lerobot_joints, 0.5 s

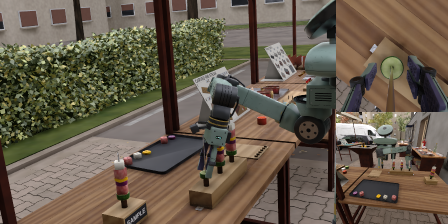R joints 2 111 -73 116 -80 92 80, 472 393 932, 23 18 -96, 61 -79 0, 52. Torso joints 561. Base. Camera -79 1475 1437, 52 -82 -24, -86 -51 -9
{"j1.pos": 2.3, "j2.pos": 111.3, "j3.pos": -72.7, "j4.pos": 116.4, "j5.pos": -79.9, "j6.pos": 92.1, "j7.pos": 79.9, "grip.pos": 44, "t1.pos": 560.8, "forward.pos": 0.0, "left.pos": 0.0, "turn_left.pos": 0.0}

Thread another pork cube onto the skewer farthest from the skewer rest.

{"j1.pos": 1.9, "j2.pos": 115.2, "j3.pos": -67.3, "j4.pos": 110.5, "j5.pos": -74.7, "j6.pos": 96.6, "j7.pos": 76.6, "grip.pos": 44, "t1.pos": 560.4, "forward.pos": -0.1, "left.pos": 0.1, "turn_left.pos": 0.0}
